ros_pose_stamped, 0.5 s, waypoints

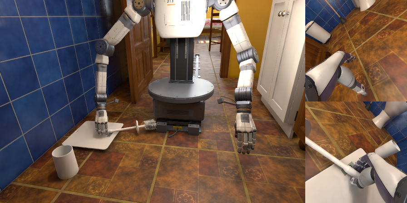R 322 -446 45, 1 0 -100, 92 39 1, 28, tips 15 25 125, 21 68 125, 4 69 125, -13 69 122, -28 71 109. L 492 311 162, 0 0 -100, -100 0 0, 96, tips 15 12 123, 21 -106 124, 4 -106 125, -13 -107 122, -28 -104 102. Base. Camera 1279 113 702, -89 -22 -40, -22 97 -5
right_pose: {position: {x: 0.3224, y: -0.4463, z: 0.0455}, orientation: {x: 0.553, y: 0.833, z: 0.002, w: 0.002}}
right_gripper: {position: 0.0281}
right_thumb: {thumb_x: 0.0152, thumb_y: 0.0252, thumb_z: 0.1246}
right_index: {index_x: 0.0207, index_y: 0.0682, index_z: 0.1254}
right_middle: {middle_x: 0.0037, middle_y: 0.0685, middle_z: 0.1250}
right_ring: {ring_x: -0.0126, ring_y: 0.0689, ring_z: 0.1220}
right_little: {little_x: -0.0277, little_y: 0.0710, little_z: 0.1093}
left_pose: {position: {x: 0.4922, y: 0.3108, z: 0.1617}, orientation: {x: 0.707, y: -0.707, z: 0.000, w: 0.000}}
left_gripper: {position: 0.0960}
left_thumb: {thumb_x: 0.0150, thumb_y: 0.0120, thumb_z: 0.1231}
left_index: {index_x: 0.0211, index_y: -0.1056, index_z: 0.1242}
left_middle: {middle_x: 0.0040, middle_y: -0.1062, middle_z: 0.1253}
left_ring: {ring_x: -0.0126, ring_y: -0.1069, ring_z: 0.1215}
left_little: {little_x: -0.0282, little_y: -0.1044, little_z: 0.1022}
base: {forward: 0.0000, left: 0.0000, turn_left: 0.000}

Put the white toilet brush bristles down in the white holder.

right_pose: {position: {x: 0.3217, y: -0.4469, z: 0.0405}, orientation: {x: 0.553, y: 0.833, z: 0.002, w: 0.002}}
right_gripper: {position: 0.0282}
right_thumb: {thumb_x: 0.0151, thumb_y: 0.0254, thumb_z: 0.1248}
right_index: {index_x: 0.0206, index_y: 0.0686, index_z: 0.1254}
right_middle: {middle_x: 0.0037, middle_y: 0.0686, middle_z: 0.1249}
right_ring: {ring_x: -0.0126, ring_y: 0.0688, ring_z: 0.1220}
right_little: {little_x: -0.0277, little_y: 0.0712, little_z: 0.1093}
base: {forward: -0.0001, left: 0.0000, turn_left: 0.000}
